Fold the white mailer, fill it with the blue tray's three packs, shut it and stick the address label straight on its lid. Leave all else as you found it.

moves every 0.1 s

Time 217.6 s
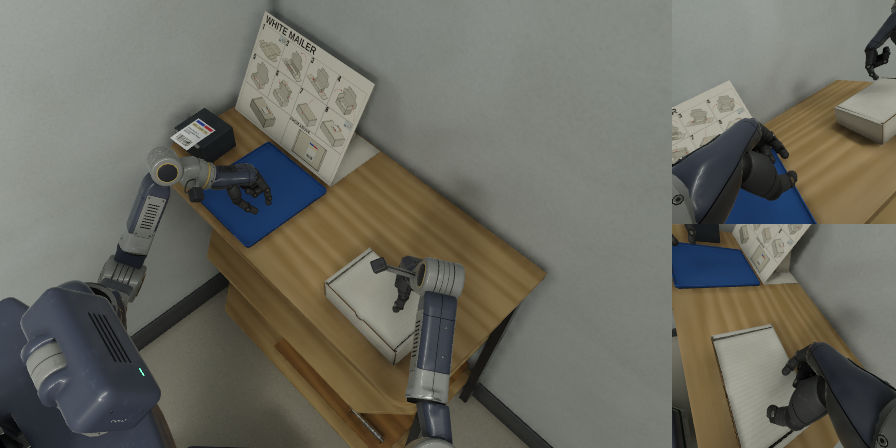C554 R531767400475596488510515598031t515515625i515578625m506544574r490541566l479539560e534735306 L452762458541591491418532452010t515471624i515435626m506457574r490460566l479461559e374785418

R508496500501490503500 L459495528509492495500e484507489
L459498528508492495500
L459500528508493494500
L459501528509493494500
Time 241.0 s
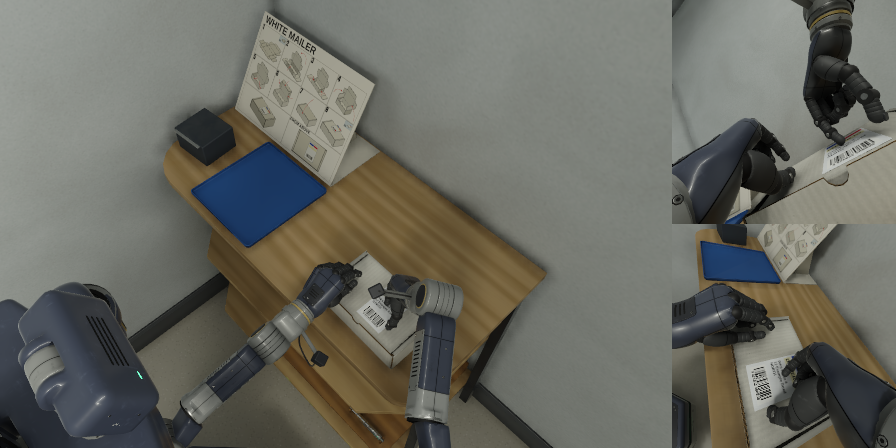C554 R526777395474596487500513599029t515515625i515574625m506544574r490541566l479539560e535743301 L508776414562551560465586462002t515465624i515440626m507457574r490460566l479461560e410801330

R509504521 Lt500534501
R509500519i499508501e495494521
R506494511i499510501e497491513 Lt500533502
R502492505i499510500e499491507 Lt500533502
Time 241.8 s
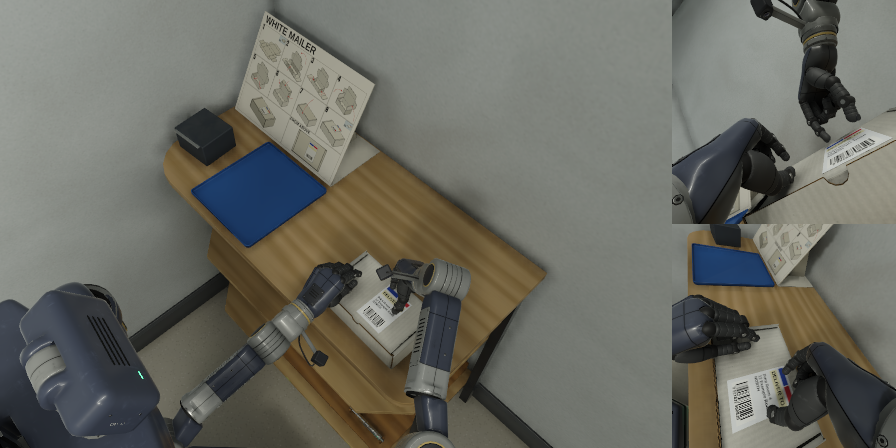C554 R530774402474596487500514599032t515515625i515580626m506544574r490541566l479539560e533739309 L508776414562552560465586462002t515465624i515440626m507457574r490460566l479461560e410802331

hold
R500500501
R500501501 Lt500532502
R500501501
hold
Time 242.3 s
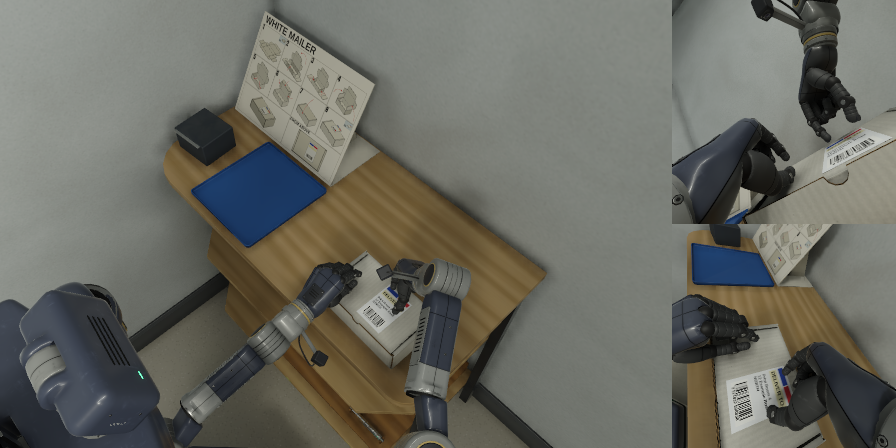C554 R530774403474596487500514599031t515515625i515579626m506544574r490541566l479539560e533739309 L508776414561552560465586462001t515464624i515440626m507457574r490460566l479461560e410802331

hold
hold
R503489490 L500501502t500533502
R507479478 L500492502
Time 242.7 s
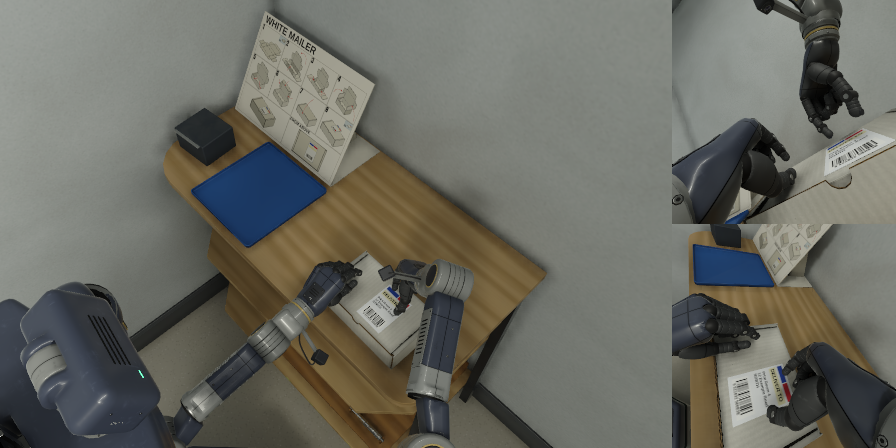C554 R530773401474596486500514599031t515515625i515579626m506544574r490541566l479539560e533739308 L508776415561552560465585462004t516467624i515440626m507457574r490460566l479461560e410802332

R508477467502503498500 L498487502
R506480460504505495500 L494485503500499501500t499522501
R505482455506507493500e506499445 L482484510501498500500t499513500
R503485453507508492500e502498441 L469484519502497498500t498503500
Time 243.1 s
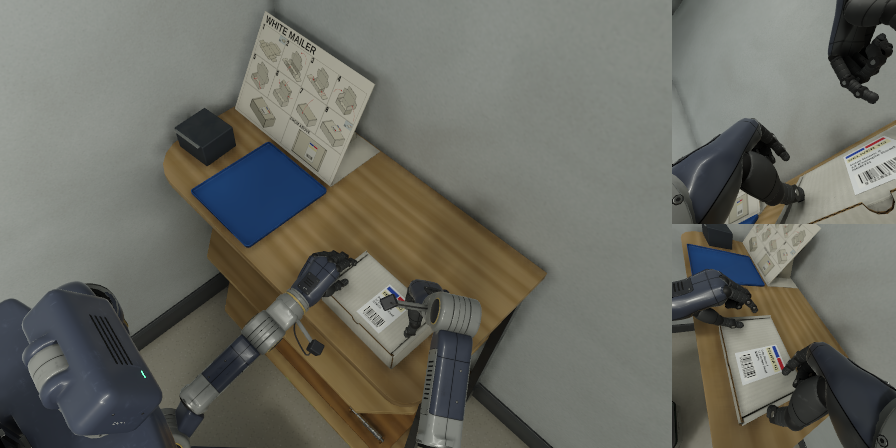C554 R534764384480598494507507599031t515515625i515579626m506544574r490541566l479539560e536737289 L505769417560553561465585461030t516493626i515440626m507457574r490460566l479461560e411804336

R503486453507508492500 L463483523503497497500t499484500
R503486453507508492500 L462484525503496498500t500476499
R504487452507509492500 L462484525502496498500t500478498
R504487452507509492500e482506446 L465485522502497498500
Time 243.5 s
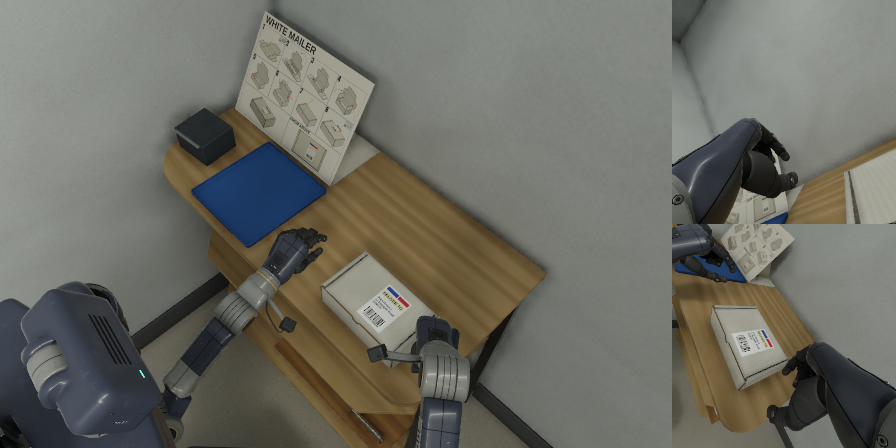C554 R537757361495599509523492597031t515515625i515579626m506544574r490541566l479539560e533739263 L487761429558548566470588463007t515470625i515440626m507457574r490460566l479461560e404809346

R503487452507508492500e477506448 L478491513t500494499
R503488455506508492500 L492497504
R502492473503505495500 L499499500500499500500
R500498492
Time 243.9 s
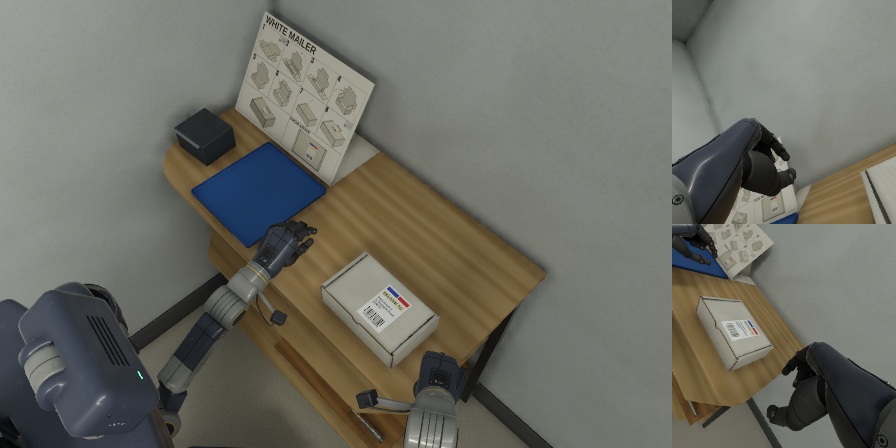C554 R539753346506598517530482594031t515515625i515579626m506544574r490541566l479539560e523742244 L484759431557547567471588463004t515467624i515440626m507457574r490460566l479461560e402809349

R499500501 L499501502
R499500502500500500500
R498499500
hold
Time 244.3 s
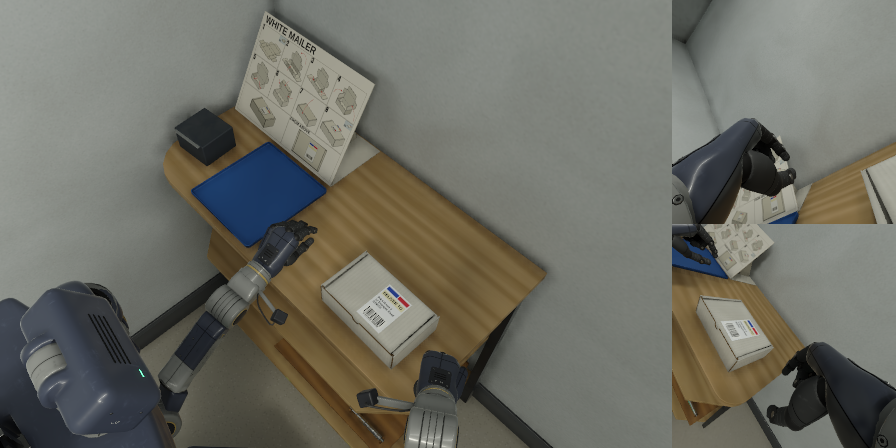C554 R539753346506598517530482594031t515515625i515579626m506544574r490541566l479539560e523743244 L484760431557547567471588463004t515467624i515440626m507457574r490460566l479461560e402809349

hold
hold
L498500500
L498500499
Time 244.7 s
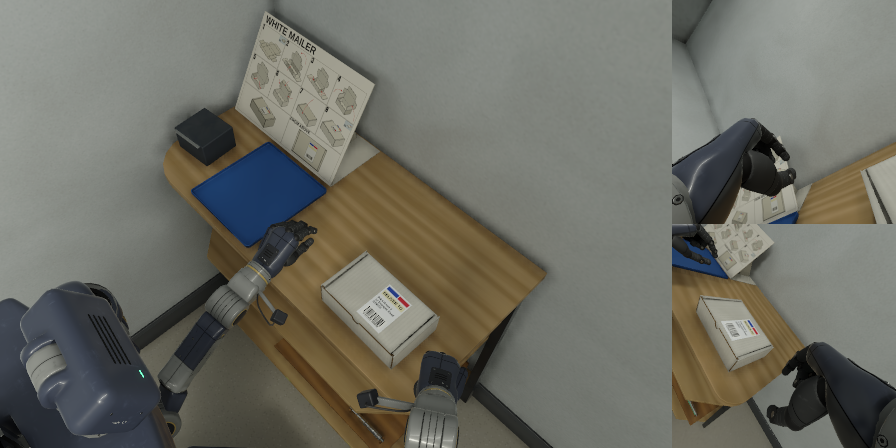C554 R539753346505598517530482594031t515515625i515579626m506544574r490541566l479539560e523743244 L484760431557547567471588463004t515467624i515440626m507457574r490460566l479461560e402809349

L498499499
hold
hold
hold
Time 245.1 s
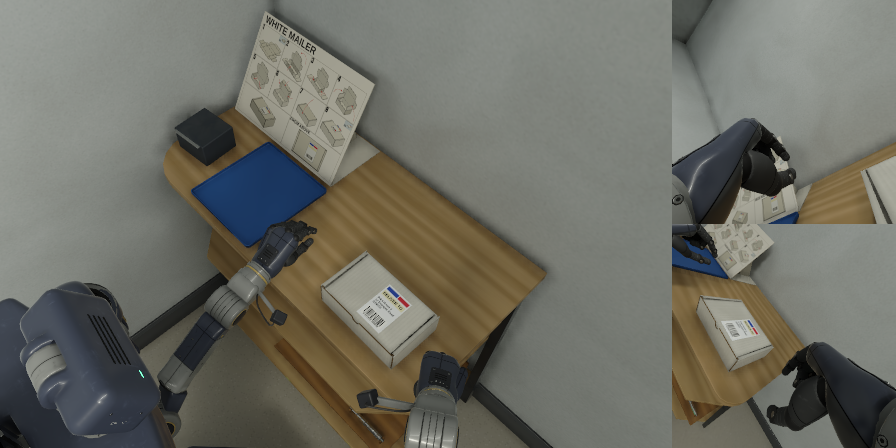C554 R539753346505598517530482594031t515515625i515579626m506544574r490541566l479539560e523743244 L484759431557547567471588463004t515467624i515440626m507457574r490460566l479461560e402809349

hold
hold
hold
hold
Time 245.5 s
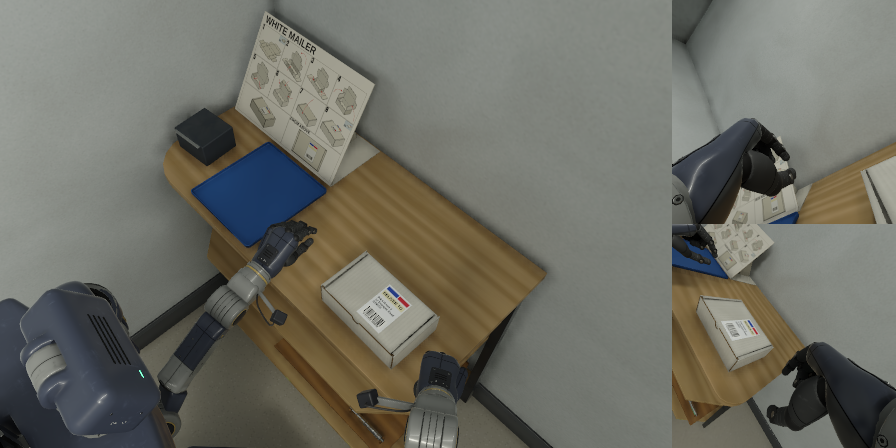C554 R539753346505598517530482594031t515515625i515579626m506544574r490541566l479539560e523743244 L484759431557547567471588463004t515467624i515440626m507457574r490460566l479461560e402809349

done
